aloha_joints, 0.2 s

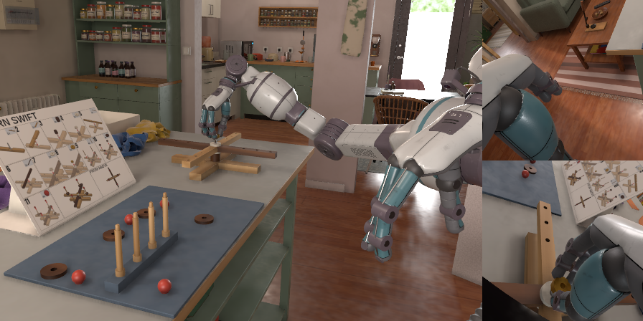R joints 11 73 71 68 88 -102 -50, 414 -918 978, 0 1 -100, 95 31 0, 17, tips 22 41 152, 34 78 154, 9 78 154. L joints 145 54 -75 132 82 -97 77, 585 138 1089, 0 0 -100, -100 0 0, 119, tips 21 14 152, 30 -130 154, 6 -130 154. Torso joints 274. Base. Camera 1025 494 1331, -43 -86 -28, -90 44 3
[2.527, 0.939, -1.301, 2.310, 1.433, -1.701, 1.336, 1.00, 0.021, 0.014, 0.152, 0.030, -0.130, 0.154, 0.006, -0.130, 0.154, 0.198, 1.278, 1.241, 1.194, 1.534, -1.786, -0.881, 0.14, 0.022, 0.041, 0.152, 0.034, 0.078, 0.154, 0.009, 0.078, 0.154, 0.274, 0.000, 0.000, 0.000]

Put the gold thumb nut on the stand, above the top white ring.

[2.527, 0.940, -1.301, 2.310, 1.432, -1.701, 1.336, 1.00, 0.021, 0.014, 0.152, 0.030, -0.130, 0.154, 0.006, -0.130, 0.154, 0.194, 1.232, 1.272, 1.289, 1.442, -1.732, -0.712, 0.02, 0.026, 0.074, 0.138, 0.031, 0.060, 0.148, 0.008, 0.061, 0.147, 0.273, 0.000, 0.000, 0.000]
